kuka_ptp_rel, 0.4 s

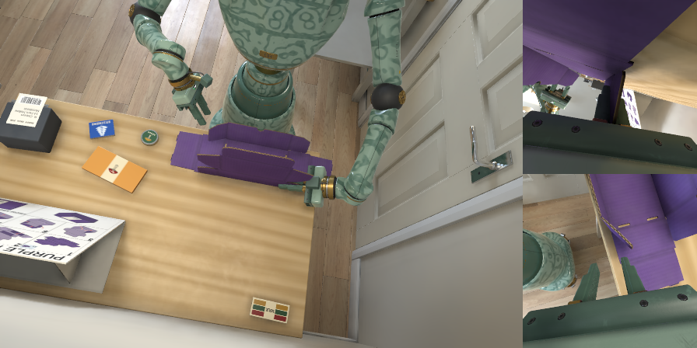R joints 21 33 -24 123 89 -108 -14, 411 -141 59, 20 48 -85, 98 -2 22, 36. L joints 49 28 -42 56 138 -88 120, 555 140 33, 2 -91 -42, 99 7 -10, 3. Torso joints 338. Base. Camera 933 38 948, -40 3 -92, -21 97 13

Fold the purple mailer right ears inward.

R: PTP_REL {A1 0.52, A2 -2.39, A3 -1.56, A4 -3.21, A5 -2.26, A6 0.94, A7 -2.86}
R: GRIP(0.0)
L: GRIP(0.3)
